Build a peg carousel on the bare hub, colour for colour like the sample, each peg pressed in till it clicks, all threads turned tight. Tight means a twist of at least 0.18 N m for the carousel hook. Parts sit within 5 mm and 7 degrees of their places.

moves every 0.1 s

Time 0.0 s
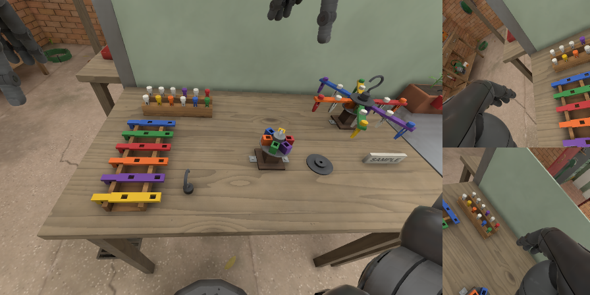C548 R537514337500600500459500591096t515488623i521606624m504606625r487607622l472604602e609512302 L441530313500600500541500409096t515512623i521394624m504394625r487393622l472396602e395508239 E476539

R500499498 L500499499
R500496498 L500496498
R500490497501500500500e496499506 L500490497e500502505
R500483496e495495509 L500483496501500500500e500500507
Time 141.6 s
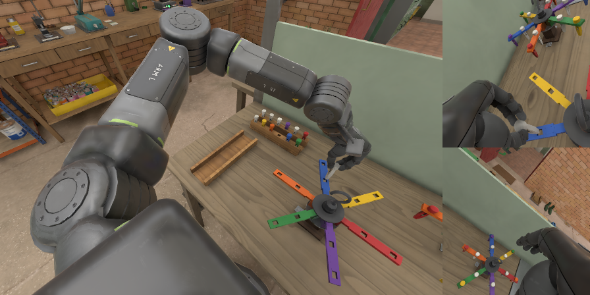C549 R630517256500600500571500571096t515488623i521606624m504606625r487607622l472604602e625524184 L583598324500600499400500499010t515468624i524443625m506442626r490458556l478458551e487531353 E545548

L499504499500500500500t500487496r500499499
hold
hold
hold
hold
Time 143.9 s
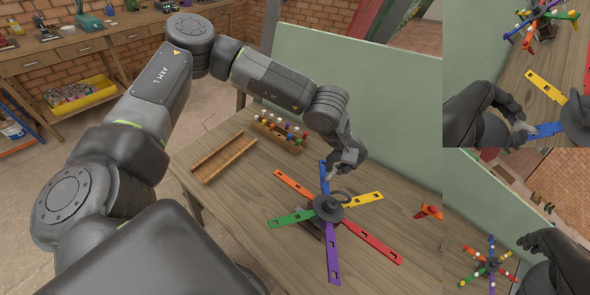C549 R630517256500600500571500571096t515488623i521606624m504606625r487607622l472604602e625524184 L583603323500600501400500502010t514467624i523443625m506442626r490457556l478458551e489533353 E545548

L498518500500499500500e505508500
L498518500500498500500e503509501
L498519499500498500500
L498518500500498499500
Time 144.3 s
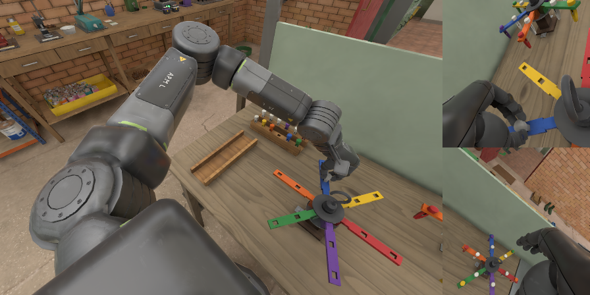C549 R630517256500600500571500571096t515488623i521606624m504606625r487607622l472604602e625524184 L583612323500600501400500499010t514467624i523443625m506442626r490457556l478458551e490537353 E545548

L498517501499498500500
L498514502497499501500
L499511502496500501500
L498512502497500501500
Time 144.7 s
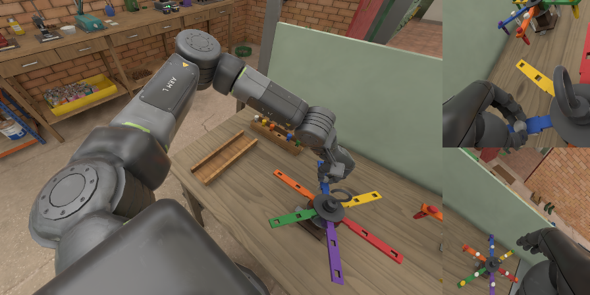C549 R630517256500600500571500571096t515488623i521606624m504606625r487607622l472604602e625524185 L584616324500600497400500498010t514468624i523444625m505443624r490457556l478458551e491540354 E545548

L497512502
Lt503479493i499509497m500509497
L497512501499500502500
L497510501
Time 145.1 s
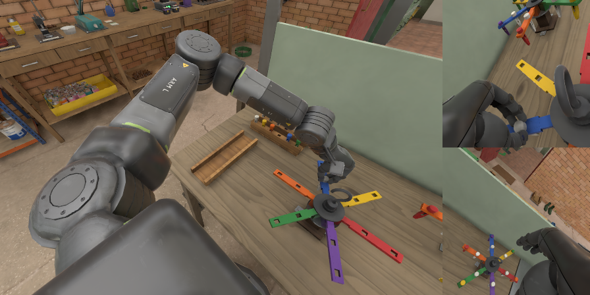C549 R630517256500600500571500571096t515488623i521606624m504606625r487607622l472604602e625524185 L584616325500600497400500498009t514469624i524445625m506443624r490457556l478458551e491541354 E545548

L496502499502500501500
L496494498505500500500
L497491497
L498489497
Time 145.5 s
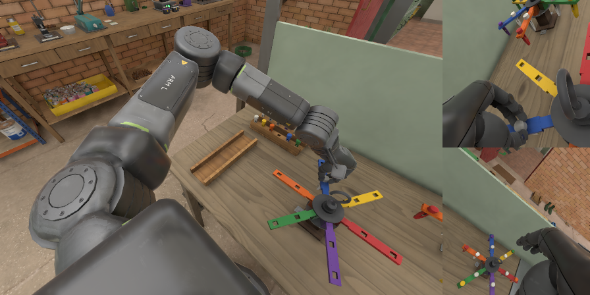C549 R630517256500600500571500571096t515488623i521606624m504606625r487607622l472604602e625524184 L583613323499600501400499498009t515468624i524445625m506442626r490457556l478458551e491539353 E545548

L497492498
hold
L499498499m500511494
hold
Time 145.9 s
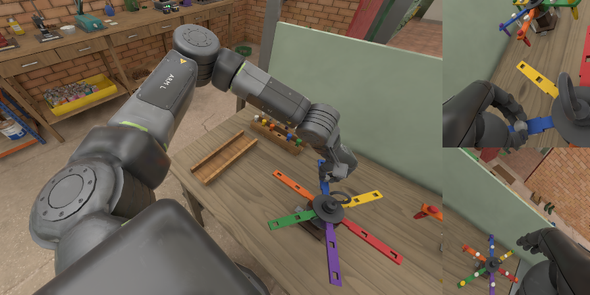C549 R630517256500600500571500571096t515488623i521606624m504606625r487607622l472604602e625524184 L583612323499600501400499498009t515468624i524445625m506442625r490457556l478458551e490538353 E545548

hold
hold
hold
hold
L499499499
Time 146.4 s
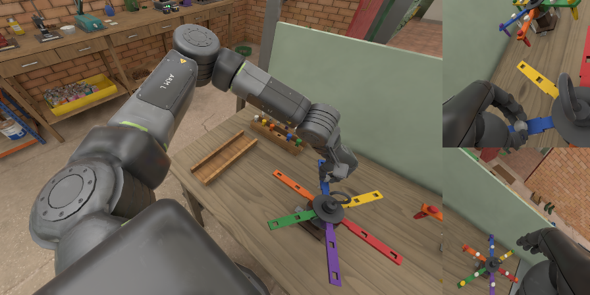C549 R630517256500600500571500571096t515488623i521606624m504606625r487607622l472604602e625524184 L583612323499600501400499498009t515468624i524445625m507442625r490457556l478458551e490538353 E545548

hold
hold
hold
L498497499
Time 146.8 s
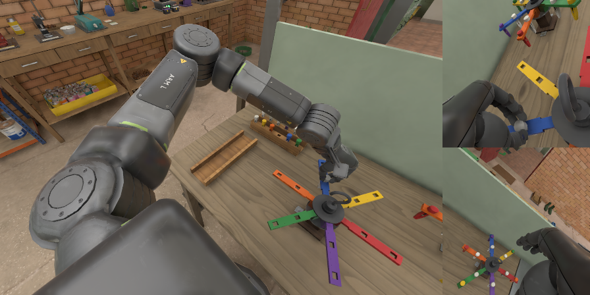C549 R630517256500600500571500571096t515488623i521606624m504606625r487607622l472604602e625524184 L583612323499600501400499498009t515468624i524445625m507442625r490457556l478458551e491538353 E545548

L498495499
hold
hold
hold
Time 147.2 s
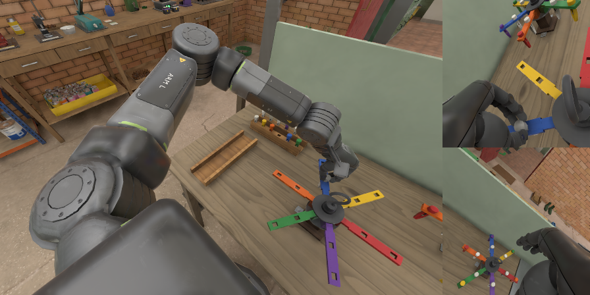C549 R630517256500600500571500571096t515488623i521606624m504606625r487607622l472604602e625524184 L583611323499600501400499498009t515468624i524445625m507442625r490457556l478458551e490538353 E545548

L499503501
L500506501t502485495i498507497m499509496
L499506501t501495499i499502499m500503499
L499504500t500501500i500499500m500499500
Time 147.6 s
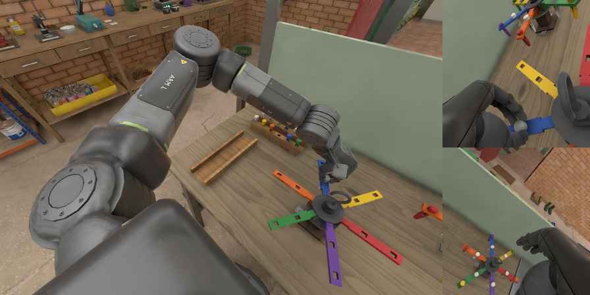C549 R630517256500600500571500571096t515488623i521606624m504606625r487607622l472604602e625524184 L583613323499600501400499498010t515468624i524444625m506442625r490457556l478458551e491539353 E545548

Lt500501500i500499500
Lt500501500i500498500m500498500
Lt500502500i500498500m500498500
Lt500505500i500493500m500494500r500501501l500501501
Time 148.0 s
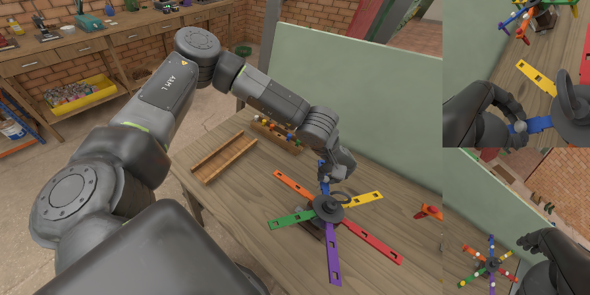C549 R630517256500600500571500571096t515488623i521606624m504606625r487607622l472604602e625524184 L583614323499600501400499498015t515471625i524442626m506439626r490457556l478458551e491539353 E545548

Lt500506500i500490500m500492500r500501502
Lt500503500m500494500r500502506l500501504
Lr500501504l500501504
L499498500t500494500i499504500m500504500r500501508l501501507
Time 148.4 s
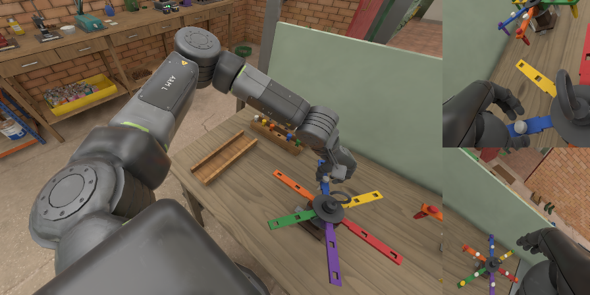C549 R630517256500600500571500571096t515488623i521606624m504606625r487607622l472604602e625524184 L583614323499600501400499498028t515475625i524432626m506432626r490459560l478460554e491539353 E545548

Lt500492500i499506500m500506500
Li500506500
L498499500t500494500i500506500m500506500
Lt500500499i500506500m500506500
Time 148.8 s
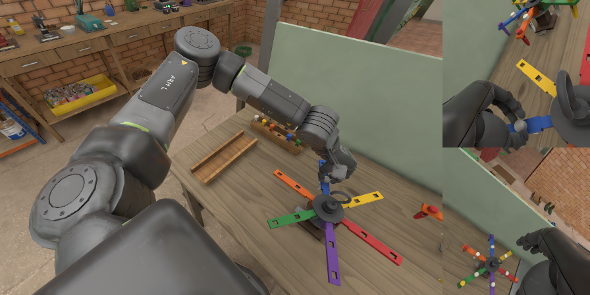C549 R630517256500600500571500571096t515488623i521606624m504606625r487607622l472604602e625524184 L583614323499600501400499498014t515468625i524439626m507438626r490460566l479461559e491539353 E545548

Li500506500m500501500
Li500506500
Lt500499500i500505500m500499499
Lt501492498i499503498m500506498r500500499
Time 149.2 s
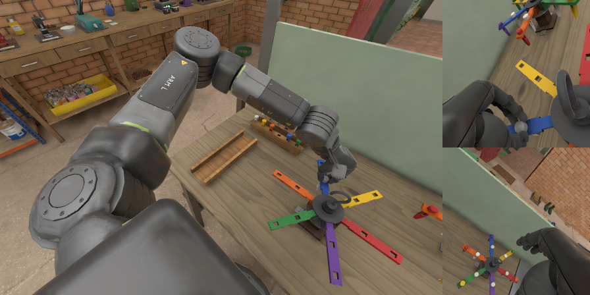C549 R630517256500600500571500571096t515488623i521606624m504606625r487607622l472604602e625524184 L583614323499600501400499498013t515470624i524445626m507439626r490460566l479461559e491539354 E545548

Lt502487496i498504497m499508497r500500497l500500497
Lt502490497i499503498m499506498
Lt501489497i499505498r500500497
Lt501488497i499507498m500507498r500500497l501499498
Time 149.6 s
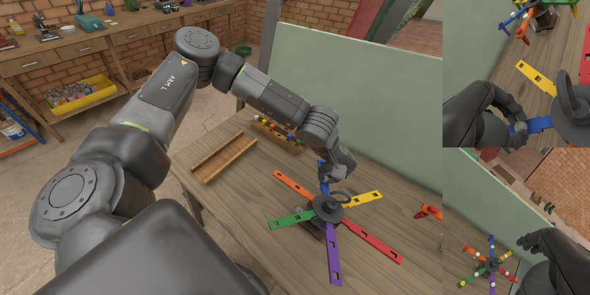C549 R630517256500600500571500571096t515488623i521606624m504606625r487607622l472604602e625524184 L583614323499600501400499498010t515468624i524444625m506441625r490460563l479461557e491539353 E545548

Lt500487496m500507497l501499498
L499497500r500500497l501499498
L499491500l500500498
L499483500r500500497l500500498
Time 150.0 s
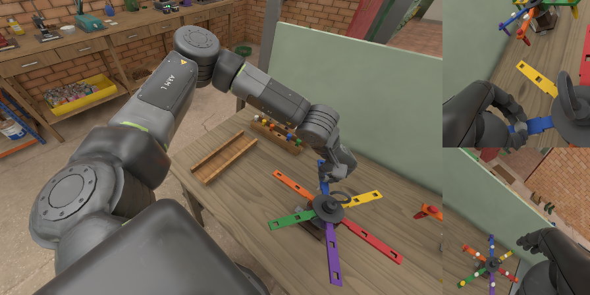C549 R630517256500600500571500571096t515488623i521606624m504606625r487607622l472604602e625524184 L583612323499600501400499498010t515468624i524445625m506441625r491460560l479459554e490538353 E545548

L499475500
L499469500r499499498l500499498e497481497
L498472499
L498479499
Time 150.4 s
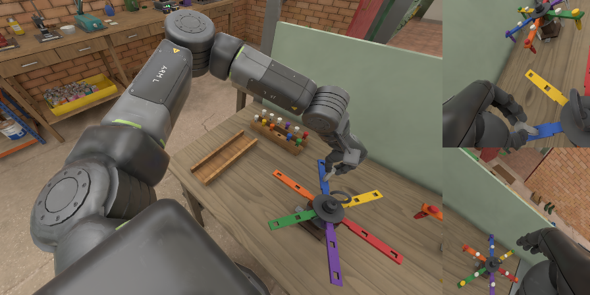C549 R630517256500600500571500571096t515488623i521606624m504606625r487607622l472604602e625524184 L583601323499600501400499498009t515468624i524445625m506441625r490459557l479459552e489531353 E545548

L499487500r500499499
hold
hold
hold
Lr500499499
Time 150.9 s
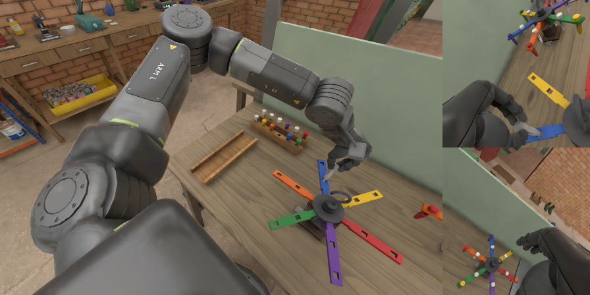C549 R630517256500600500571500571096t515488623i521606624m504606625r487607622l472604602e625523184 L583598323499600501400499498009t515468624i524445625m506441625r490457556l479459551e488530352 E545548

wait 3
L499500501
hold
L498499500
hold
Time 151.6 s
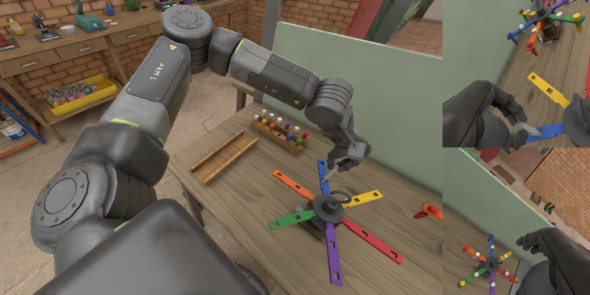C549 R630517256500600500571500571096t515488623i521606624m504606625r487607622l472604602e625524184 L583598323499600501400499498009t515468624i524445625m506441625r490457556l479459551e488530352 E545548

L498499499501499498500
L498499499502498496500
L498502499
L498505500
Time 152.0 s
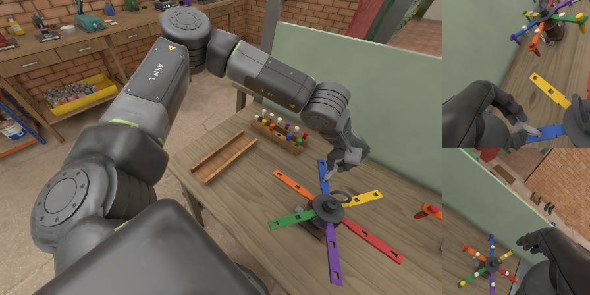C549 R630517256500600500571500571096t515488623i521606624m504606625r487607622l472604602e625523184 L583599323503600503400503496009t515468624i524445625m506441625r490457556l479459551e487531353 E545548

L499510500500500499500
L499515500
L499518499
L499518500
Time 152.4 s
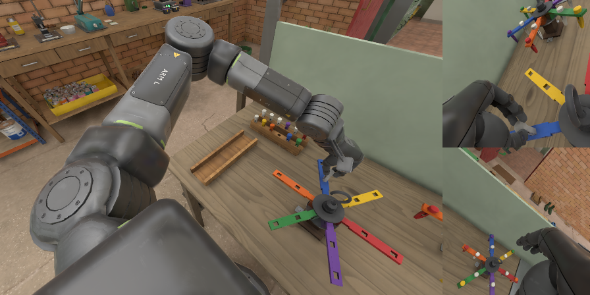C549 R630517256500600500571500571096t515488623i521606624m504606625r487607622l472604602e625524184 L583606323503600503400504497009t515468624i524445625m506441625r490457556l479459551e488535353 E545548

L499518500
L499518500
L499518500499500500500t499488496m500508496e504508500
L499516501498500500500
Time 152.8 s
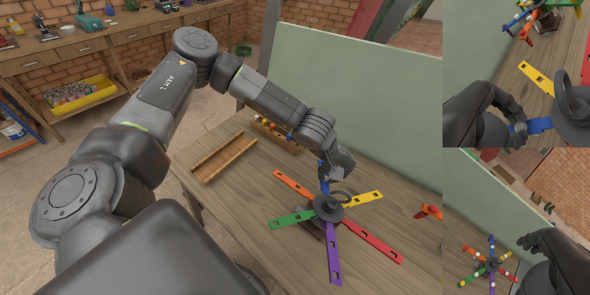C549 R630517256500600500571500571096t515488623i521606624m504606625r487607622l472604602e625524184 L583614323503600502400503496010t514468624i524446625m506441625r490457556l479459551e490539354 E545548

L499515502497500501500
L498514502497500501500t501486496
L497514501497500501500t501484496m499509497
Lt503481495i498507497
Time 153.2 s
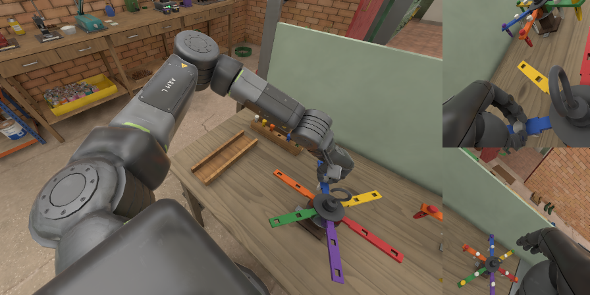C549 R630517256500600500571500571096t515488623i521606624m504606625r487607622l472604602e626524185 L584616324504600498400504497009t514468624i524447625m506442624r490457556l479459551e491541355 E545548

Lt503480494m499509497
Li498507497
L497508500501499502500
L496498499504499501500
L497491498505500500500
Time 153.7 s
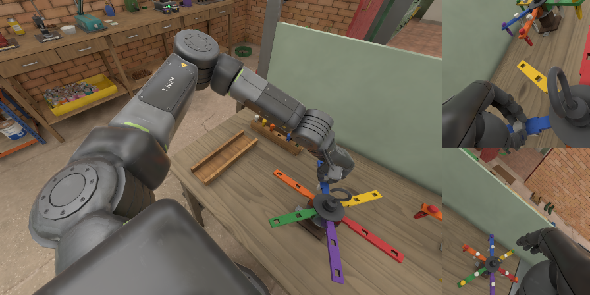C549 R630517256500600500571500571096t515488623i521606624m504606625r487607622l472604602e625524185 L583615324503600501400503496009t514467624i523446625m505441625r490457556l479459551e490540354 E545548

L497488497
L498489498t502485495i499507497m500509496
Lt502483494i498508497m500510496
L499495501t502481493i498509496
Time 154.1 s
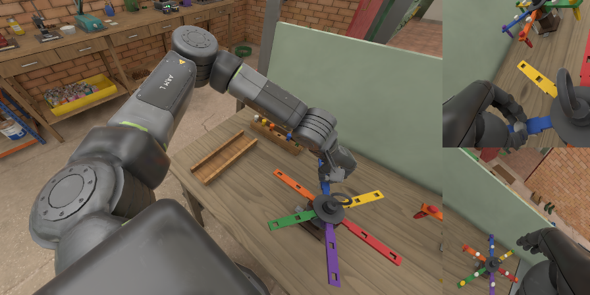C549 R630517256500600500571500571096t515488623i521606624m504606625r487607622l472604602e625524185 L582613323503600503400503497009t515468624i524446625m506442625r490457556l479459551e490539354 E545548

Lt502481494
hold
L499497502
L500499503
L500501503t501490497i499504499m500505498
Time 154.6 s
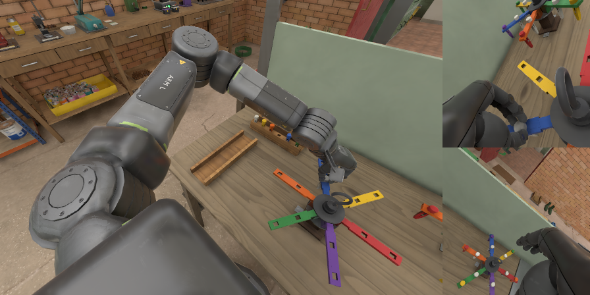C549 R630517256500600500571500571096t515488623i521606624m504606625r487607622l472604602e625524185 L583613323503600503400503497009t515468624i524446625m506442625r490457556l479459551e490539354 E545548

L499502502t500500499i499500500m500501500
L499501501t500501500i500499500m500499500
L499499501t500501500i500499500m500498500
L499493500t500501500i500498500m500497500
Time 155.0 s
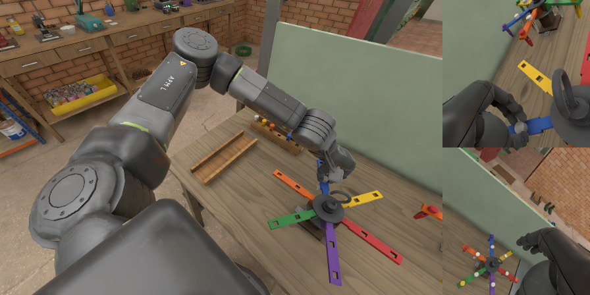C549 R630517256500600500571500571096t515488623i521606624m504606625r487607622l472604602e625524184 L583614323503600503400504496014t515471624i524444625m506440625r490457556l479459551e490540354 E545548

L498483501500499500500t500502500i500497500m500497500
L498479511500495500500t500506500i500489500m500493500r500500503l500501502
L499480528499488500500t500504500r500501504l500502505
L499487543499482500500t500502500i500492500r500502507
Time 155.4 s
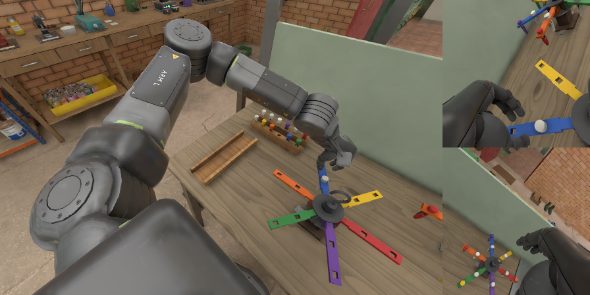C549 R630517256500600500571500571096t515488623i521606624m504606625r487607622l472604602e625524184 L583606332503600503401504484026t515475624i524434625m506433625r490458559l478460555e487536354 E545548

L499494552499478500500
L499500554498476500500t500499500m501499500r500500503l500500502e496501501
L499503555499475500500r500500502e501501500
L500504555500476501500r500500502l501500502
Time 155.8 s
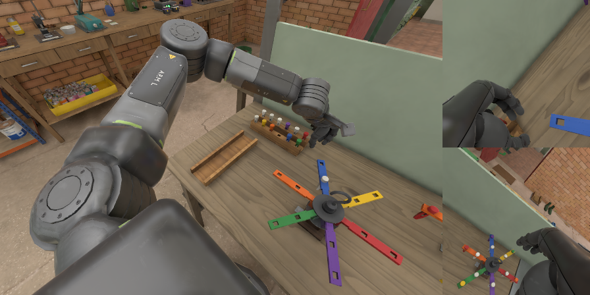C549 R630517256500600500571500571096t515488623i521606624m504606625r487607622l472604602e625524184 L583606355502600501413502450027t515474624i524432625m507432626r490459564l478461557e485536354 E545548

L499505555499476501500
L499505554499476500500r500500502l500500502
L499507555500476500500l500500501
L500510552500478500500
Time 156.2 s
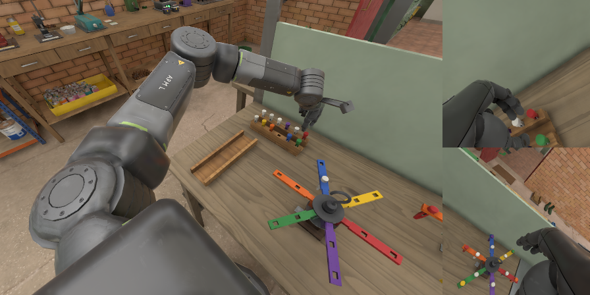C549 R630517256500600500571500571096t515488623i521606624m504606625r487607622l472604602e625524184 L583610379501600500436500423027t515474624i524432625m507432626r490459566l478461559e489539354 E545548

L500514546500480501500
L499517533500486501500
L499519516501493500500
L499515505501497500500
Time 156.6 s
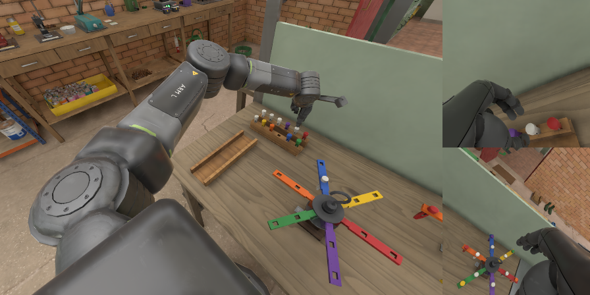C549 R630517256500600500571500571096t515488623i521606624m504606625r487607622l472604602e625524184 L583617391500600499451499413027t515474624i524432625m507432626r490459566l479461559e495545352 E545548

hold
hold
L499499499
hold
L499503499
